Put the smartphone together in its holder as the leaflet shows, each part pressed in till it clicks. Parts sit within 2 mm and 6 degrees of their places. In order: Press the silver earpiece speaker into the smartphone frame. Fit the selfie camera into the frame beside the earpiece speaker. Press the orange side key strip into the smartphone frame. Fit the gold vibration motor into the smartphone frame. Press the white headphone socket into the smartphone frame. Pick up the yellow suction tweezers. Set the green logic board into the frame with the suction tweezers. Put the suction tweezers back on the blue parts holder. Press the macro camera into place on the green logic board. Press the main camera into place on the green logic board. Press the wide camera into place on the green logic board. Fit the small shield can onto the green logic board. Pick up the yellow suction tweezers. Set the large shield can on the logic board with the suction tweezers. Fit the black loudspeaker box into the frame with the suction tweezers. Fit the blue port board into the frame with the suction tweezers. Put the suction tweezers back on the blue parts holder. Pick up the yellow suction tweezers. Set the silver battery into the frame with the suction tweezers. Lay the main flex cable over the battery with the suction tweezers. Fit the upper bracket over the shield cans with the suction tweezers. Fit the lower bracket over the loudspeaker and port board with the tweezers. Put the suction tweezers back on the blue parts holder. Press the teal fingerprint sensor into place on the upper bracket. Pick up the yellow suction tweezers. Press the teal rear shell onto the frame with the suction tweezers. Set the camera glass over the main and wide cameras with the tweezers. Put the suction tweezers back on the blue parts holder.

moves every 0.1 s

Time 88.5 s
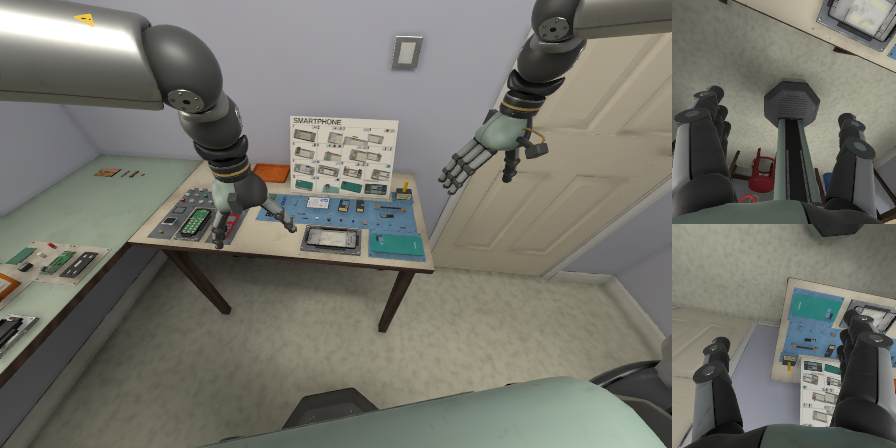C547 R580576358500600501401500484126t500425645i523574647m500574647r477574647e603491285 L455590329500600499599500515126t500576645i523426647m500426647r477426647e401498281 E491547

R499499499 L499499499
Li500498499r500498499
Li500490495r500490495
Li500483491r500483491
Li500478487r500478487
Li500484490r500484490
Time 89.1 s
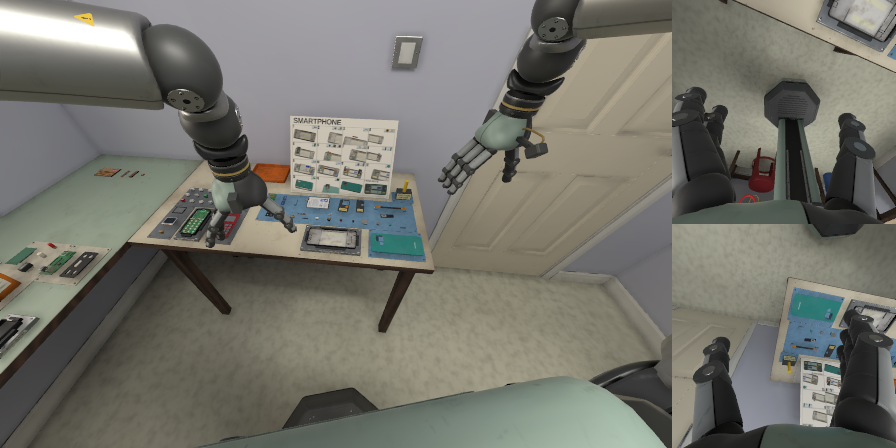C547 R580576358500600500401500484126t500425645i523574647m500574647r477574647e603491285 L455590329500600499599500515126t500576645i523408637m500426647r477408637e401498281 E491547

Li500489492r500489492
Li500493494r500493494
Li500494496r500494496
Li500496497r500496497
R501499488 Lt500496500m500504500
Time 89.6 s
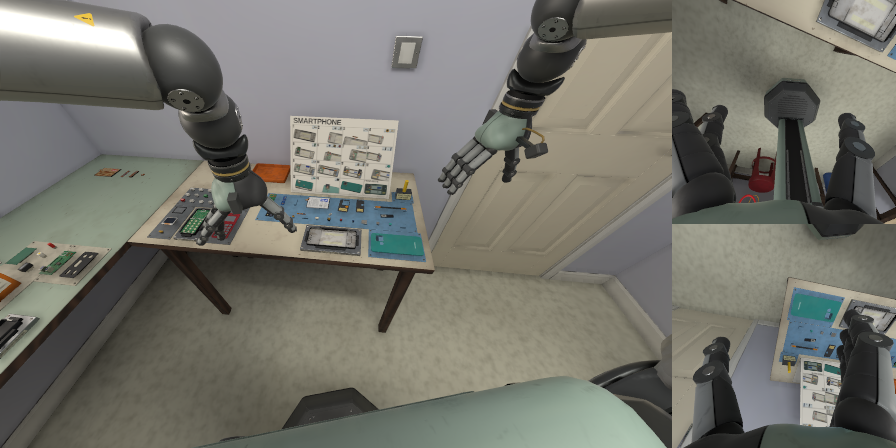C547 R580576358500600500401500484126t500425645i523574647m500574647r477574647e603491285 L455590329500600499599500515126t500576645i523398629m500426647r477398629e401498281 E491547

R503499471 Lt500493500m500507500
R505498460 Lt500490500m500510500
R506498457 L500499497t500489500m500511500
R506499458e516499468 Lt500490500m500511500
R505500459e513498468 Lt500492500m500511500
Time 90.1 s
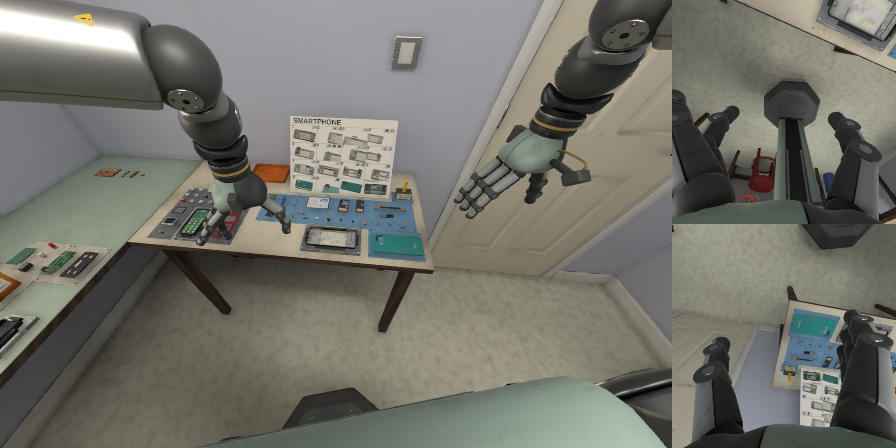C547 R583576337500600501401500484126t500425645i523574647m500574647r477574647e614493270 L455590329500600499599500515103t500562646i523398629m500441647r477398629e401498281 E491547

R503499470 Lt500494500m500511500
R501499486 Lt500495500m500511500
Lt500494499m500511498
Lt500493499m500511493
Lt500492499m500511489
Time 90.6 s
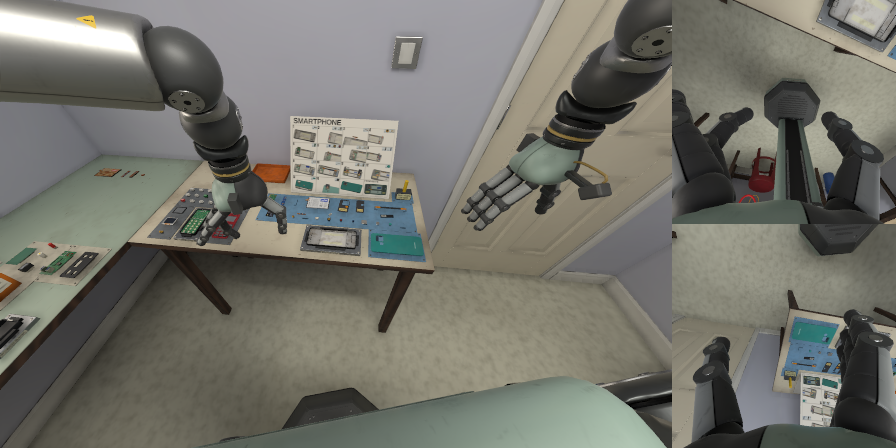C547 R584576332500600501401500484126t500425645i523574647m500574647r477574647e617493264 L455590329500600499599500515077t500554645i523398629m500459643r477398629e401498281 E491547

Lt500491500m500511487
Lt500491497m500510489
R499497497 L499498497t500490494m500510494
R498497497 Lt500491491m500511497
Lt500491488m500510499
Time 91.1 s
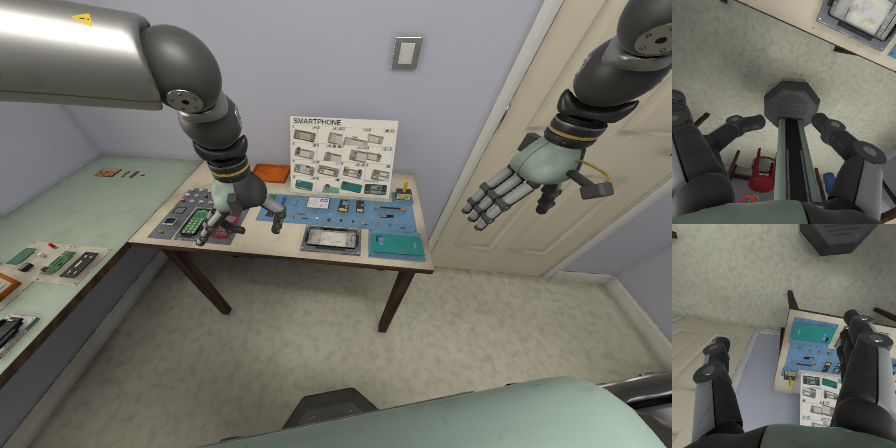C547 R584576331500600501401500484126t500425645i523574647m500574647r477574647e617493264 L455590328500600499599500515048t500540639i523398629m500474631r477398629e401498281 E491547

Lt500490489m500511500
Lt500490492m500505500
Lt500492496m500505500
L499499498t500493499m500504500
R500495498e499496501 L499495498t500494500m500504500e500496500
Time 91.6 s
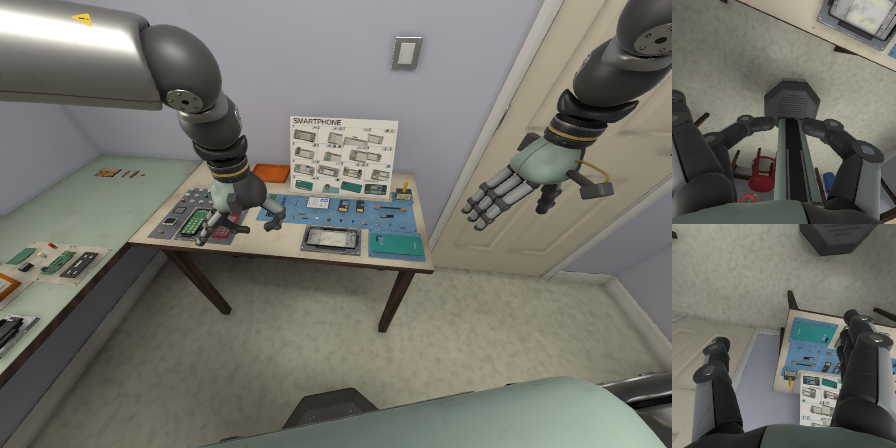C547 R584576331500600500401500484126t500425645i523574647m500574647r477574647e617493264 L455590328500600499599500515026t500528629i523398629m500484631r477398629e401498281 E491547

R500487498e499488501 L499488499t500493500e500489501
R499480499e499481502 L499481499t500491500e501482501
R499475499e498477502 L499475498t500495500e501478500
R499473498e497476501 L499472498t500496500e501477499
R499475498e498477501 L500475499t500496500e501478500
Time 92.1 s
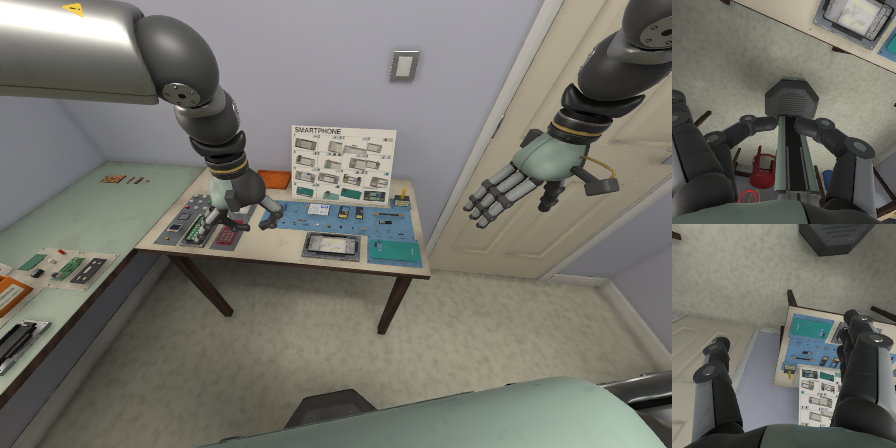C547 R584574331500600501401500484126t500425645i523574647m500574647r477574647e616493263 L455588328500600499599500515017t500520629i523398629m500485631r477398629e401499280 E491547

R499477499e498478502 L499478499t500500499m500501499e501479501
R499479499e499479503 L499480499t500497498i500502502m500506497r500502502e501480501
R499479499e499479502 L499479499t500495497i500506505m500510495r500506505e500480501
R499479498e499479502 L499479499t500498500i500499500m500499501r500499500e500480501
R499479498e499479502 L499479498t500498501e500481501
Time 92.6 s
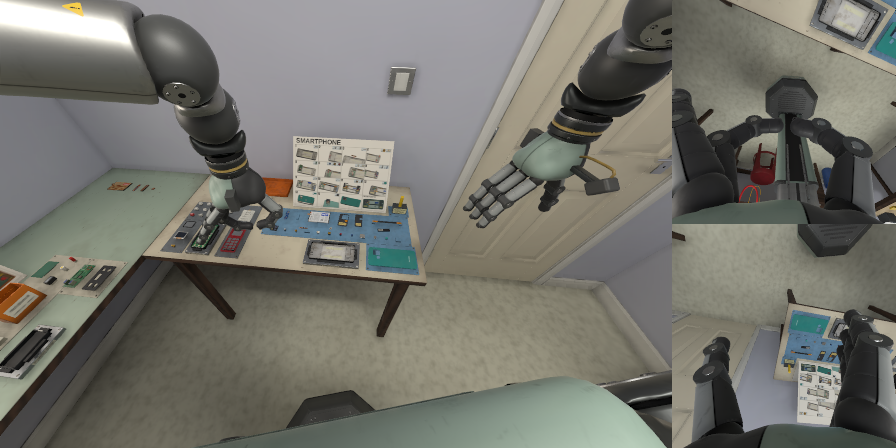C547 R584574331500600500401500484126t500425645i523574647m500574647r477574647e616492263 L455588328500600499599500515007t500516627i523401632m500492627r477401632e401497280 E491547

R499479498e499480502 L499480498e501481502
R499482499e500481503 L499483499t500500501e501482502
R500488499e501485504 L499488499e500485503
hold
R499499499
